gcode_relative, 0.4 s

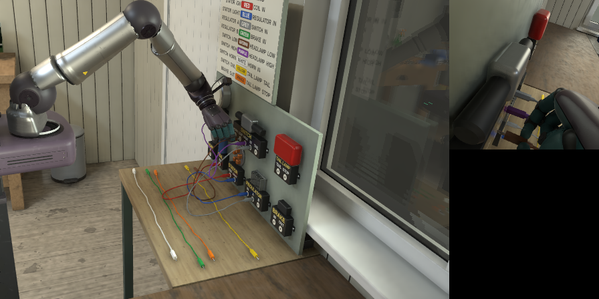R 635 -100 207, 35 -17 -92, -15 -98 12, 0, tips 16 35 107, 19 54 109, 7 45 63, -10 43 56, -22 41 51. Base. Camera -86 -1220 742, 49 78 -39, 86 -50 7

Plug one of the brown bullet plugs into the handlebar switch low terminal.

G91 G1 X7.2 Y0.3 Z0.3 A0.0 B0.0 C0.0 S0.4
